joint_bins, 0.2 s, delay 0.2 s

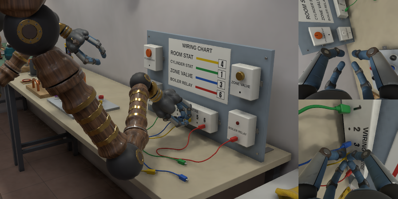R joints 23 27 -66 105 -13 -84 96, 764 -6 90, 75 -6 -66, 40 -75 53, 16, tips 0 -23 177, 11 -4 171, -4 12 171, -22 4 177. L joints 94 38 -63 133 64 -89 38, 597 434 301, 70 -29 -65, -69 -48 -53, 38, tips 0 29 179, 29 0 179, 0 -28 179, -29 0 179. Torso joints 409. Base. Camera -176 -1100 632, 54 78 -30, 82 -57 -1

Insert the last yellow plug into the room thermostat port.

143 119 121 150 125 118 116 48 128 128 128 130 128 129 129 130 129 128 128 128 124 120 113 135 115 130 131 49 128 128 128 128 128 128 128 128 128 128 128 128 128 128 128 128
